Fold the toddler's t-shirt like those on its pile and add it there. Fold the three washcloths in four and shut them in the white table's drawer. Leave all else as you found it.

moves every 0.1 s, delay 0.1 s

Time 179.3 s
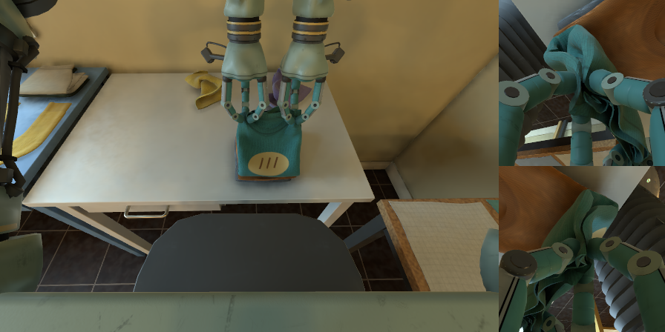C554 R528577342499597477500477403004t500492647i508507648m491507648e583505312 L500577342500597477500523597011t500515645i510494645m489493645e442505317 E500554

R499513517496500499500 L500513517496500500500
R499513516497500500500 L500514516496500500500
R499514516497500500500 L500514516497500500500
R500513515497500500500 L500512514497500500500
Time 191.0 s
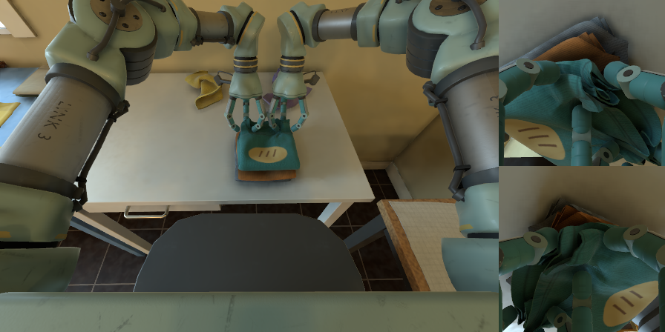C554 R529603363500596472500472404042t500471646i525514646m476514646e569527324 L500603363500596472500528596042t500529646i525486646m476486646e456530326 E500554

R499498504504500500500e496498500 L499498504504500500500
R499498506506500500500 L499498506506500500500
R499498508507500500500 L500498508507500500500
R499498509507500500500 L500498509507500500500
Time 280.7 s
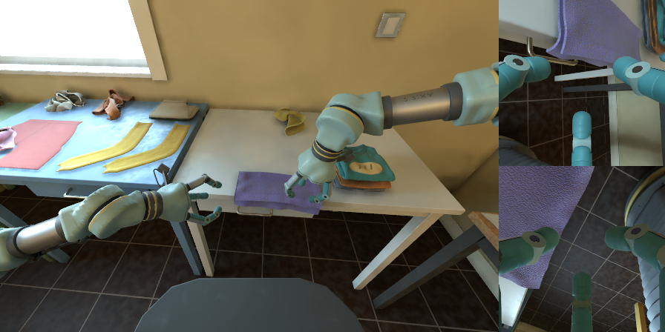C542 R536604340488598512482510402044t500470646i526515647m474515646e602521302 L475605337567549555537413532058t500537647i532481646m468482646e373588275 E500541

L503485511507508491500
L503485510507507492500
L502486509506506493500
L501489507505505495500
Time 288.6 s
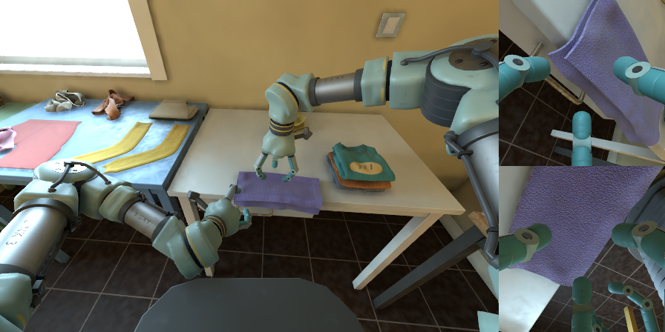C542 R518604359498600502489501401056t500464646i531518647m469518646e573523315 L490618340524551582515414549058t500537647i532481646m468482646e411572314 E500541

R478500516497499498500 L506510499500493500500
R478503515497499500500 L505510501501494500500
R478505515497500500500 L506509502501494500500
R477507514497500501500 L505509503501494500500
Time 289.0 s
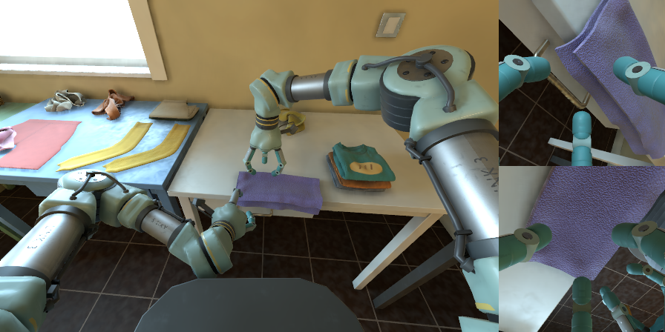C542 R511605365500600497490497401056t500464646i531518647m469518646e561527318 L492622340517551584511414550058t500537647i532481646m468482646e418579315 E500541

R477508514497500500500 L505509504501494500500
R479508512497500500500 L504508505501494500500
R481507511498500500500 L504507504501495500500
R485505508498500501500 L504505503500496500500
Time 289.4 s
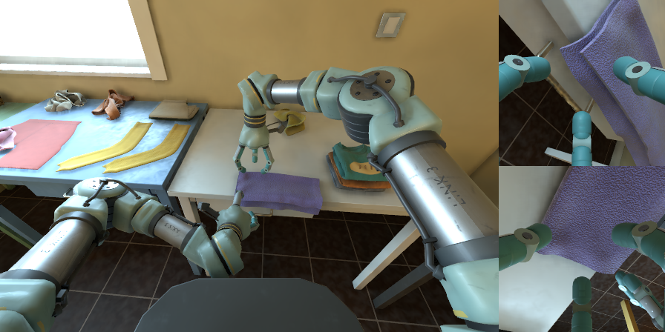C542 R503608370500600493490493401056t500464646i531518647m469518646e548534320 L493625342511550586507414550058t500537647i532481646m468482646e422584314 E500541

R490503505 L503503501
R495501502 L502501500500499500500
R498500500500500500500
hold
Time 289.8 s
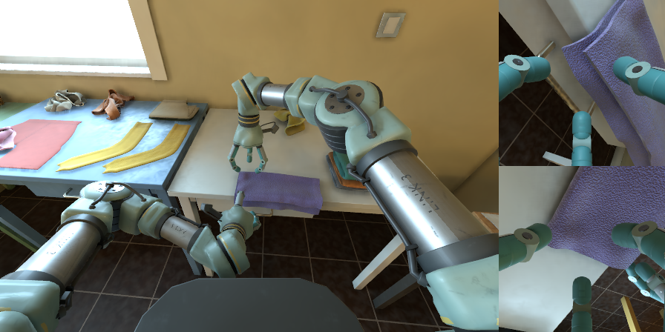C542 R499609373499600491490491401056t500464646i531518647m469518646e540538320 L494627343508550586505414550058t500537647i532481646m468482646e424587314 E500541

hold
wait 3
R502499497
hold
R502498497
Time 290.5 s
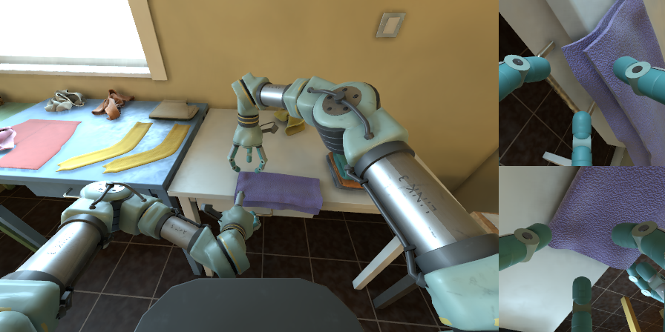C542 R499609373499600491490491401056t500464646i531518647m469518646e540539320 L494627343508550586505414550058t500537647i532481646m468482646e424587314 E500541

hold
hold
hold
L500499500t500504500i504498500m496498500
hold
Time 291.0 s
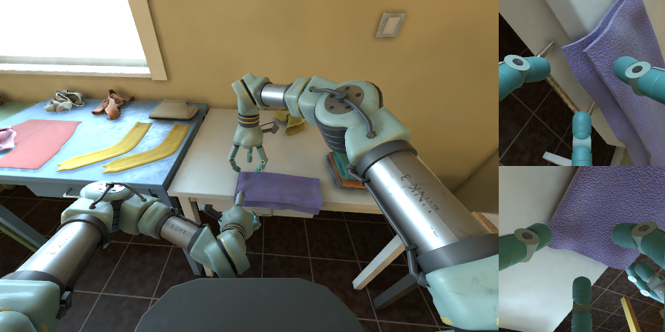C542 R499609372499600491490491401056t500464646i531518647m469518646e540539320 L494627343508550586505414550058t500537647i532481646m468482646e424587314 E500541

L501500502
L501500502
L502501504
L501501504
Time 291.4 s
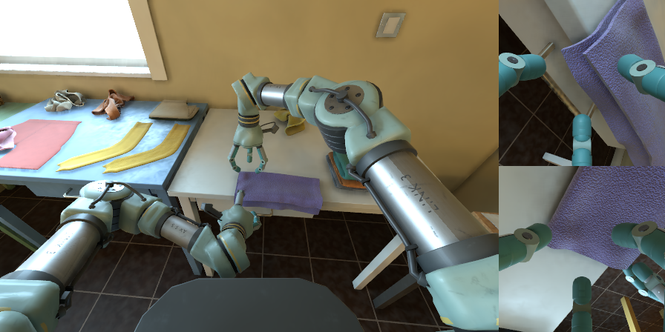C542 R499609372499600491490491401056t500464646i531518647m469518646e540539320 L494627344508550586505414550065t500541647i535480646m465480646e424586314 E500541

L501501505
L501501505
L501501505
L501501505
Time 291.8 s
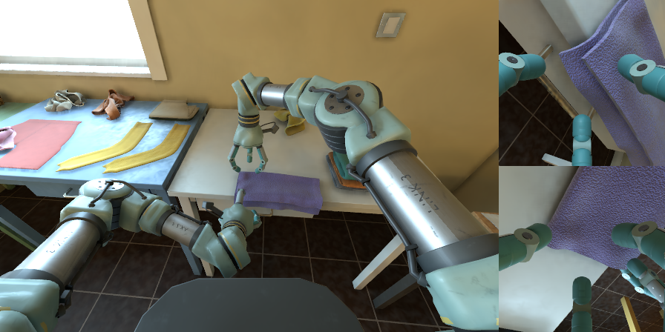C542 R499609372499600491490491401056t500464646i531518647m469518646e540539320 L494628346508550586505414550066t500541647i535479646m465480646e424585314 E500541

L501501505
L501502505
L501502504
L501501504
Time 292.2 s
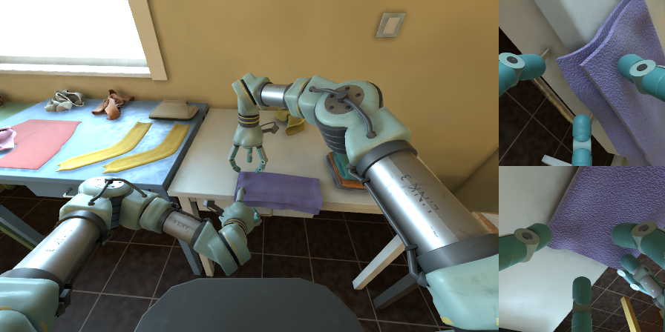C542 R499609372499600491490491401056t500464646i531518647m469518646e540539320 L494629348508550586505414550066t500541647i535479646m465480646e424584315 E500541

L501499505
L501499505
L501499505
L501499505
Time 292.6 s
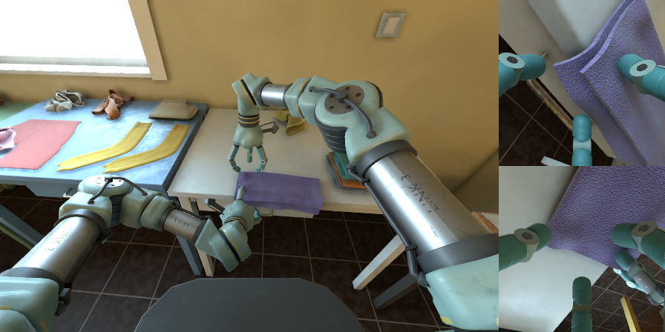C542 R499609372499600491490491401056t500464646i531518647m469518646e540539320 L494630350508550586505414550066t500541647i535479646m465480646e424583315 E500541

L502498505
L502498504
L501498503
L500498502
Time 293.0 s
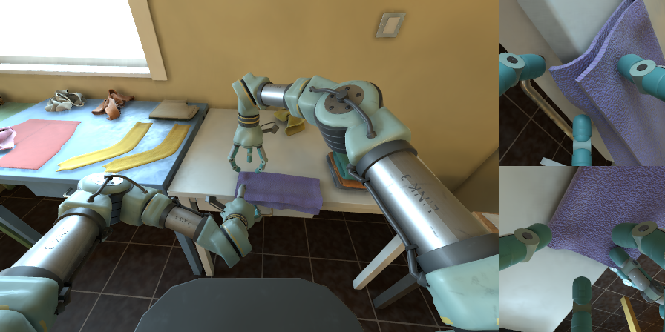C542 R499609372499600491490491401056t500464646i531518647m469518646e540539320 L495630352508550586505414550066t500541647i535479646m465480646e424582316 E500541

L500499501
hold
hold
hold
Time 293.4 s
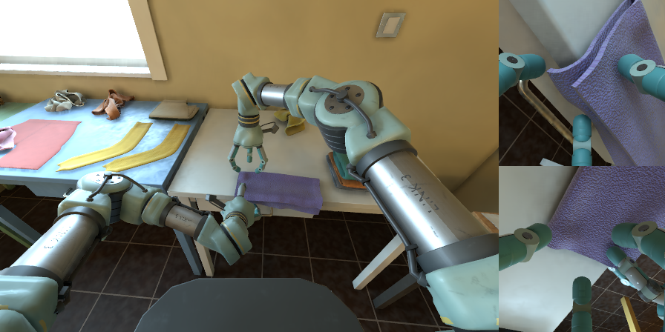C542 R499609372499600491490491401056t500464646i531518647m469518646e540539320 L495630353508550586505414550066t500541647i535479646m465480646e424582316 E500541

L501497499t500498500i498501500m502501500
L501496499t500494499i494504499m507504499
L501495498t500491498i489506498m511506498
L500495498t500490498i488507497m512507497
L500495498t500491498i490506497m510506497
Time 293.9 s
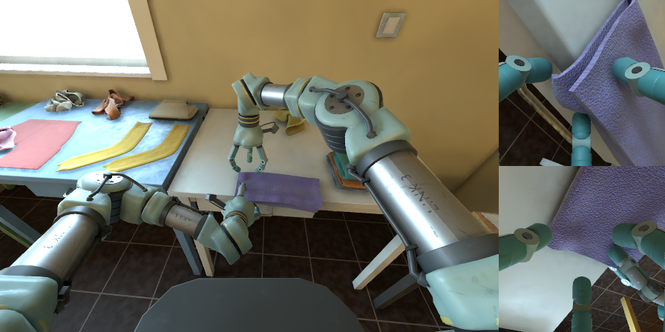C542 R499609372499600491490491401056t500464646i531518647m469518646e540539320 L495629353508550586505414550051t500534646i528484645m471482645e424581316 E500541

L500495499t500492499i493504498m508505498
L501494498t500493499i493505499m506504499
L501494498t500494499i493506498m505504499
L501493498t500494499i492507498m505504500
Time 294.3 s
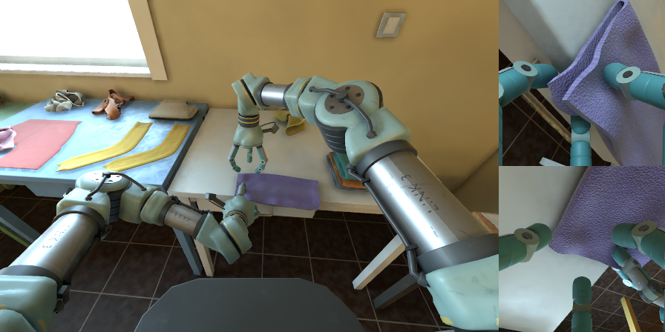C542 R499609372499600491490491401056t500464646i531518647m469518646e540539320 L495628352509551586505414550038t500527645i524483645m480487643e424581316 E500541

L501493498t500494499i492509497
L500495498t500495499i495505498m504503499
L500496498t500495499i496504499m504503499
L500496498i496503499m504503498
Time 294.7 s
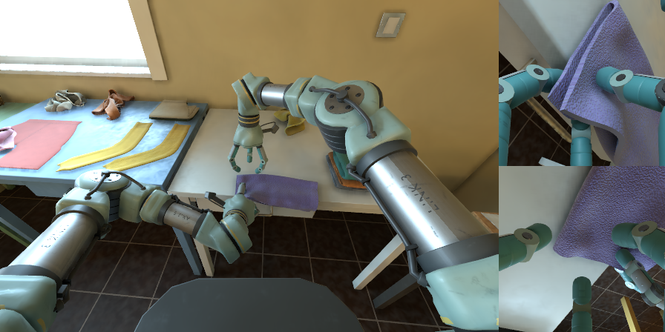C542 R499609373499600491490491401056t500464646i531518647m469518646e540539320 L495626352508550586505413550023t500521644i516490643m484490643e424581316 E500541

L500495498t500496500m504503499
L500494499i497502500
L500494499t500497500m503502500
L501494499t500496499i497502499m503502499
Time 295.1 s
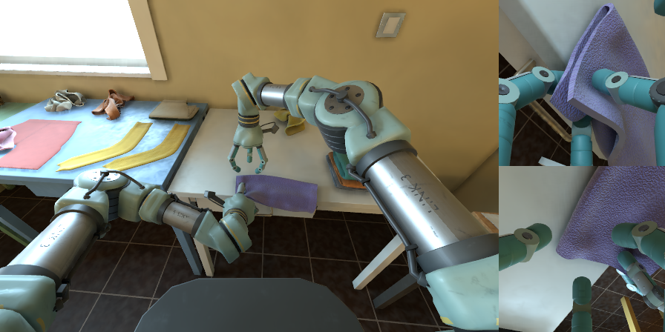C542 R499609372499600491490491401056t500464646i531518647m469518646e540539320 L495625352508550586505414550016t500518644i513492643m487492642e424580316 E500541

L501494499t500496499i497503499m503502499
L501494499t500496499i496503499m503502499
L501495499m503502499
L500495499t500496499m504502499e501493502
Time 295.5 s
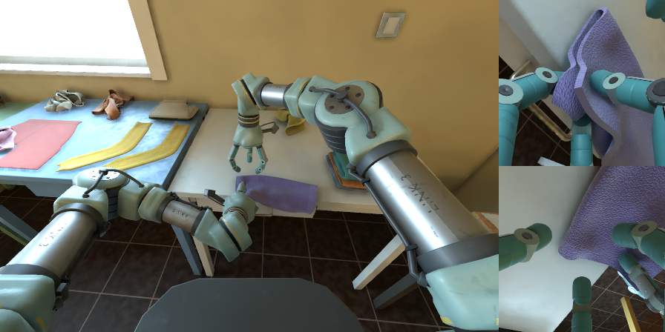C542 R499609372499600491490491401056t500464646i531518647m469518646e540539320 L495624352508550586505414550012t500516644i511494643m489493642e424579316 E500541

L500495500i497502499m504503499
L501495500t500496499i497502499
L501496500t500495499i496502499m504503499
Lt500495498
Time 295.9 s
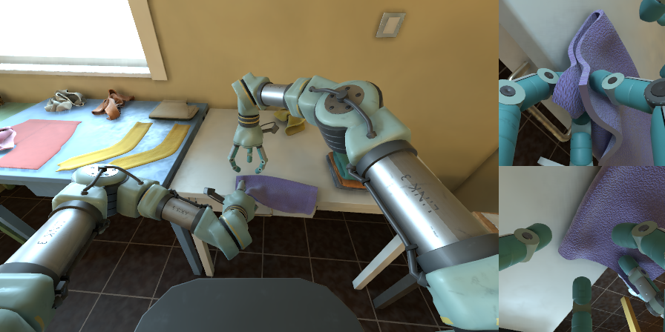C542 R499609372499600491490491401056t500464646i531518647m469518646e540539320 L495622352508550586505414550011t500515645i510494643m489493643e424577317 E500541

Lt500494498i496503498m505504498
Li495503498
hold
Lm506504497
Lt500494497
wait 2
R501501498
R501504498
R501508498
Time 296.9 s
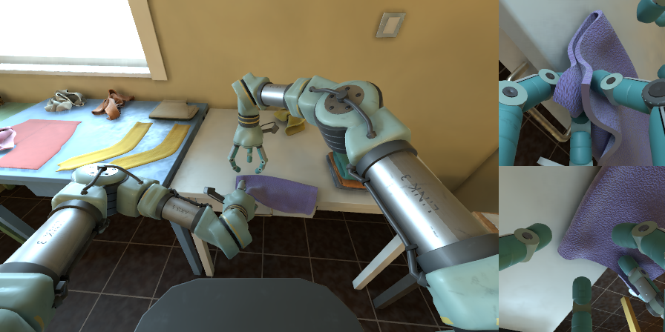C542 R499609372499600491490491401056t500464646i531518647m469518646e540539320 L495622352508550586505414550010t500515645i509494643m490493644e424577317 E500541

R500510499499500500500 L501498499
R500513499
R500514499499500500500
R501514498
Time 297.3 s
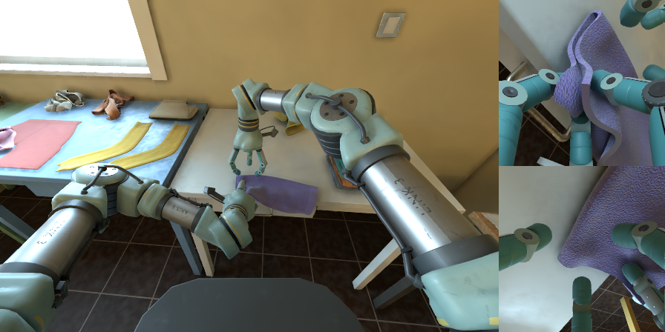C542 R499614373499600490490490401056t500464646i531518647m469518646e539541320 L495622352508550586505414550010t500515645i509494643m490493644e424577317 E500541

R501512498
R501510498
R501509498
R501508498
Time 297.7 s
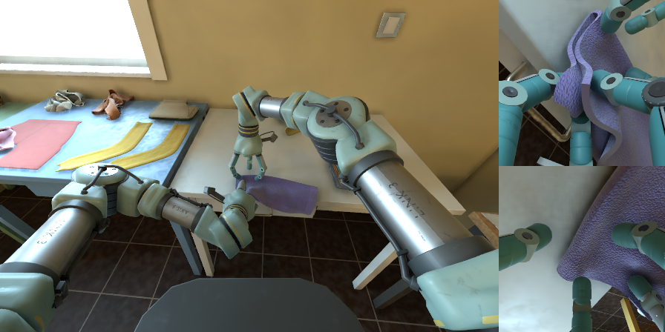C542 R499618373499599490490490401056t500464646i531518647m469518646e539545321 L495622352508550586505414550010t500515645i509494643m490493644e424577317 E500541

R501506498
R501504498
R500503498
hold
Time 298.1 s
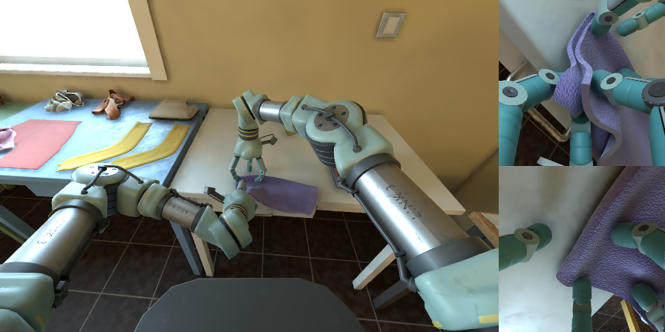C542 R499621373499599490490490401056t500464646i531518647m469518646e538547321 L495622352508550586505414550010t500515645i509494643m490493644e424577317 E500541

hold
hold
R501499498 L500498500
R502499499m499499500
R502499501 L500497502
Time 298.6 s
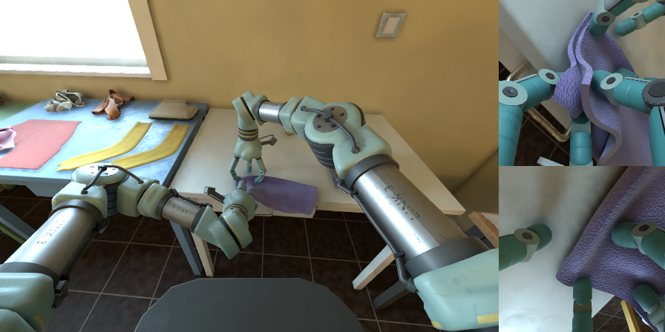C542 R499621373499599490490490401056t500464646i531518647m470518646e538547321 L495622353508550586505414550010t500515645i509494643m490493644e424577317 E500541

R502499502m499499501 L501496503
R501499503 L501496505
R501499504 L501496505
R501499505m499499500 L501497506
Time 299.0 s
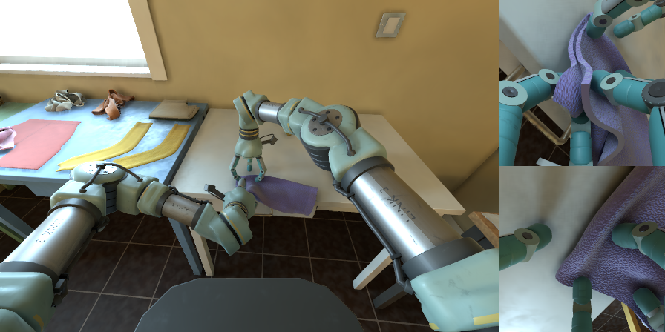C542 R499621374499599490490490401056t500464646i531518647m469518647e536549321 L495621354508550586505414550010t500515645i509494643m490493644e424576317 E500541

R502499505 L501498506
R502500505500500500500 L501499506
R502499503 L501499505
Re477520493 L501499503
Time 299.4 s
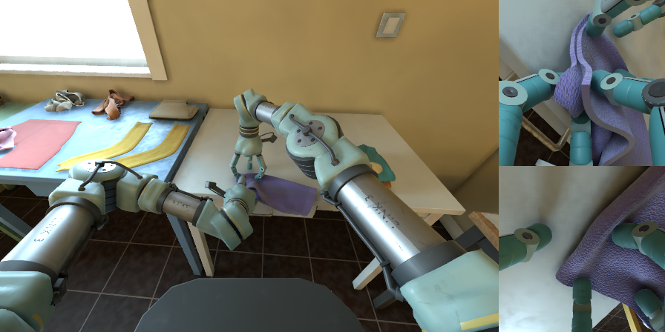C542 R499621377499599489490489401056t500464646i531518647m469518647e531553320 L495621357508550586505414550010t500515645i509494643m490493644e424575318 E500541

R502498499 L501498502
hold
hold
R502499496
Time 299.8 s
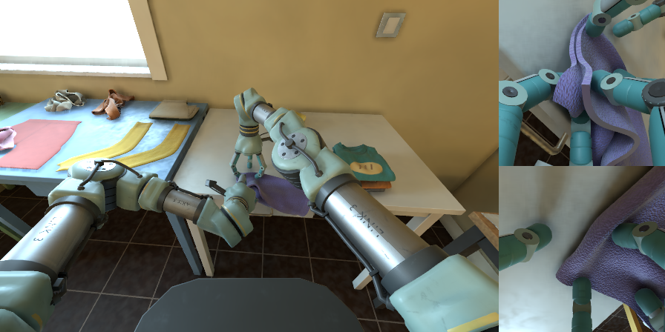C542 R499621378499599490490490401056t500464646i531518647m468518647e525558318 L495621358508550586505414550010t500515645i509494643m490493644e424574318 E500541

Ri501499499 L501499499
hold
Rm500499499
hold
hold
Ri500500501m500499500
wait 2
R503497496i499500500e509494503
R504494496501500500500m500499501e514489505
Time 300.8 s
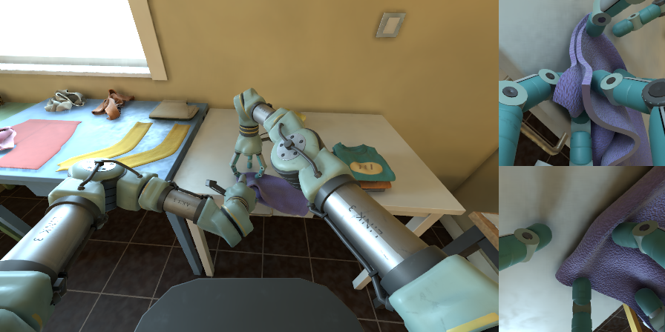C542 R499621378499599490490490401056t500464646i532518647m469518646e524558317 L495621358508550586505414550010t500515645i509494643m490493644e424574318 E500541

R504489496502500500500e522482508
R504484495502500500500e524480506
R504481495503500500500
R505479495503500500500m500501500
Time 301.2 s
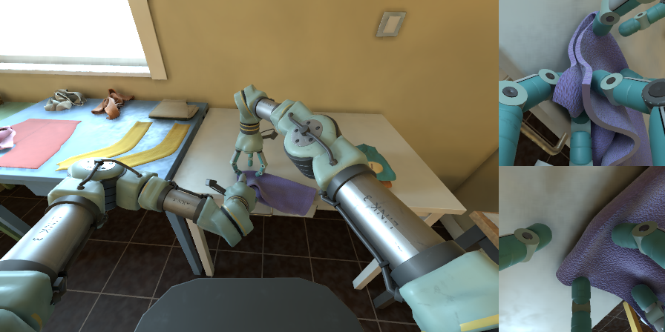C542 R500618378499600491490491401056t500464646i531518646m469517647e531551319 L495621358508550586505414550009t500515645i509494643m490493644e424574318 E500541

R507485495503500500500
R510490495503500500500
R517494493
R524496490502500500500
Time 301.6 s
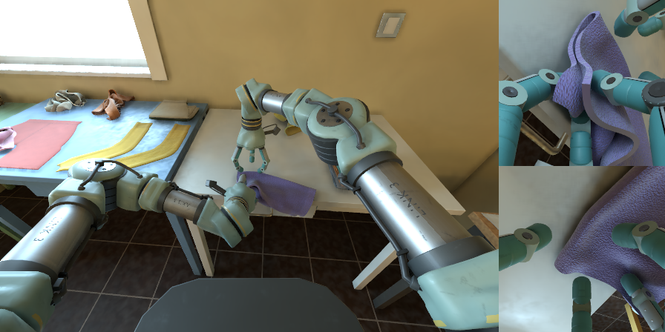C542 R502614378500600495490495401056t500464646i531518646m469518647e539545321 L495621358508550586505414550009t500515645i509494643m490493644e424574318 E500541

R531497486
R537497484502500500500
R542498482
R545498481502500500500
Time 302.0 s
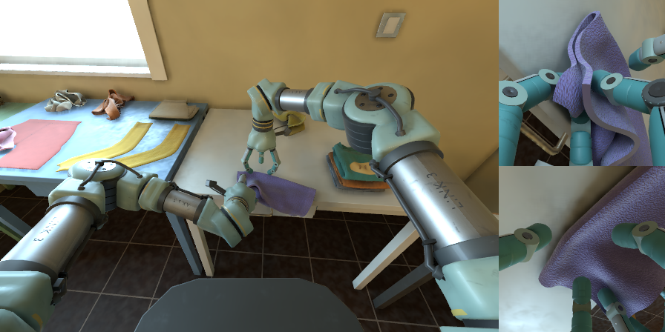C542 R511613374500600497490497401056t500464646i531518646m469518647e554539321 L495621358508550586505414550009t500515645i509494643m490493644e424574318 E500541

R547498480
R547498480501500500500
R543498481501500500500
R537498483
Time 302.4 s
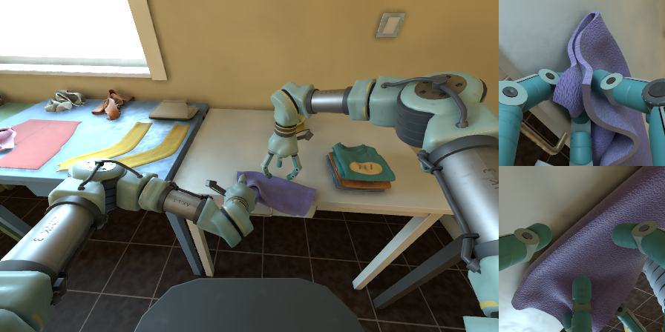C542 R527612368500600499490499400056t500464646i531518646m469518647e573534318 L495621358508550586505414550009t500515645i509494643m490493644e424574318 E500541

R528498487
R520499491
R511499495
hold
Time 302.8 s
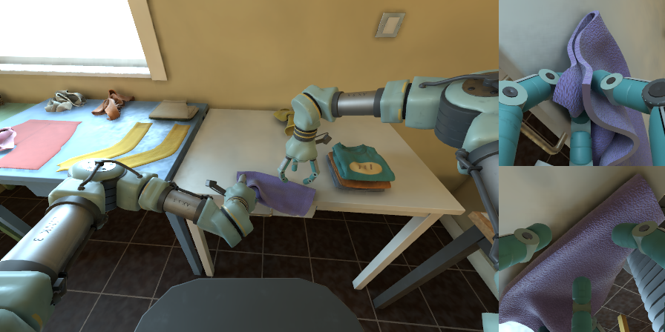C542 R538612364499600500490500400056t500464646i531518646m469518647e585533314 L495621358508550586505414550009t500515645i509494643m490493644e423574318 E500541

hold
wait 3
R499498499
R498498500
hold
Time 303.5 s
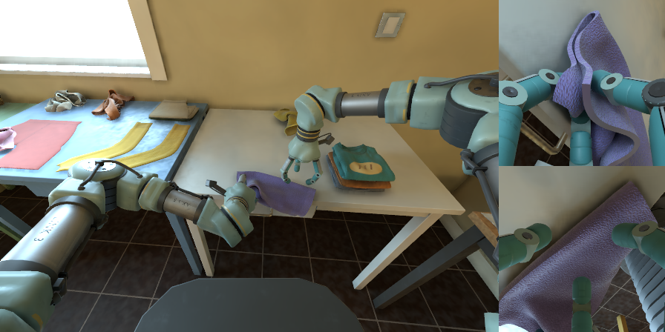C542 R539612363500600500490499400056t500464646i531518646m469518647e586533314 L495621358508550586505414550009t500515645i509494643m490493644e423574318 E500541

hold
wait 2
R500500498
R501502496
R501505492
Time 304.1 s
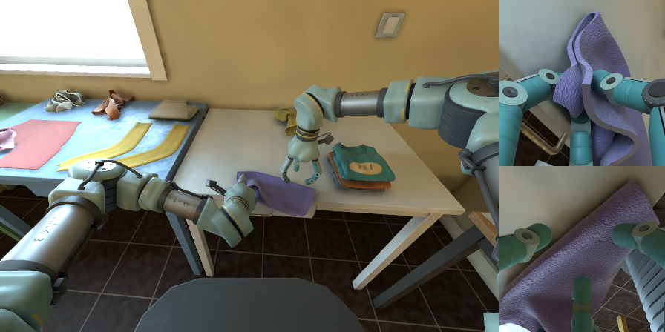C542 R539612363500600500490500400056t500464646i531518646m469518647e585533314 L495621358508550586505414550009t500515645i509494643m490493644e423574318 E500541

R502508489
R502510489
R501511491
R500511495
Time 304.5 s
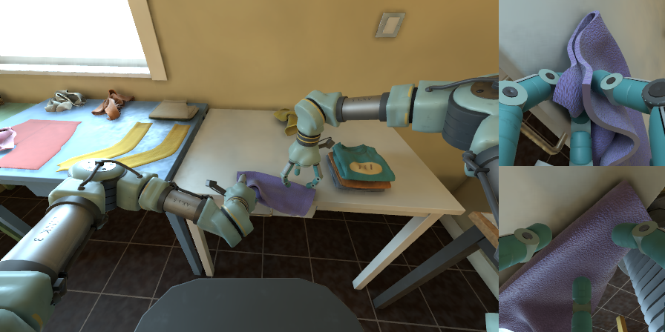C542 R539615361500600500490500400056t500464646i531518646m469518647e587534314 L495621358508550586505414550009t500515645i509494643m490493644e423574318 E500541

R500510497
R500509499
R500507499501500500500
R500505499
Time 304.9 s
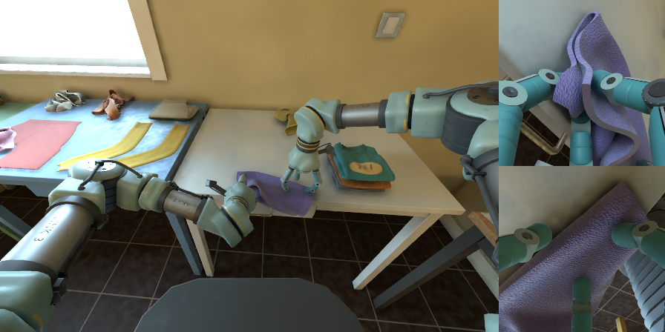C542 R539619360500600499490499400056t500464646i531518646m469518647e588536314 L495621358508550586505414550009t500515645i509494643m490493644e423574318 E500541

R500504498
hold
hold
Ri501500500
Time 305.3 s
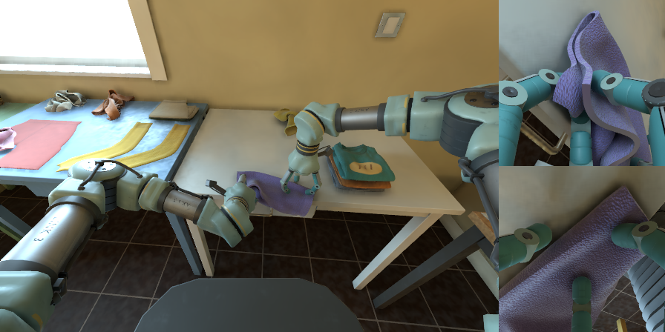C542 R539621360500600500490500400056t500464646i531518646m469518647e588537314 L495621358508550586505414550009t500515645i509494643m490493644e423574318 E500541

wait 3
R500499501i501501501
R500499502500498500500m500501499
R501499505500497500500i501501501
R501499507500495500500
R502499509500495500500
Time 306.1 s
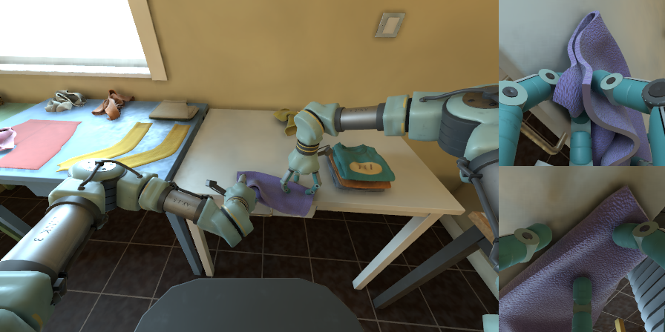C542 R540621361500600500492500400057t500464646i531519647m469519646e588537315 L495621358508550586505414550009t500515645i509494643m490493644e423574318 E500541

R502499510500494500500m500499500
R502499511501493500500m500499501
R502499511501493500500i500499500
R503499511501493500500
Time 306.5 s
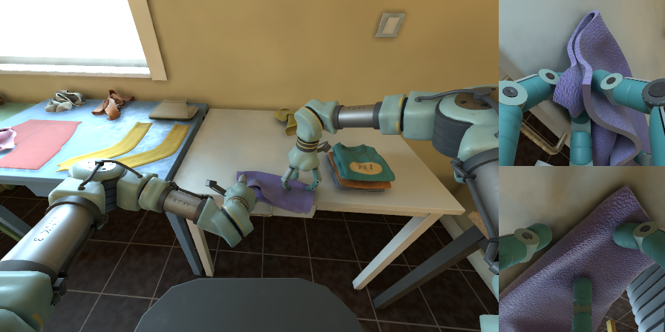C542 R540621364500600500499500400057t500464646i531519647m469519646e586538315 L495621358508550586505414550009t500515645i509494643m490493644e423574318 E500541

R503499511500493500500i500498500
R503500512500493500500m501499500
R502500511500493500500
R502500510501493500500m501498500
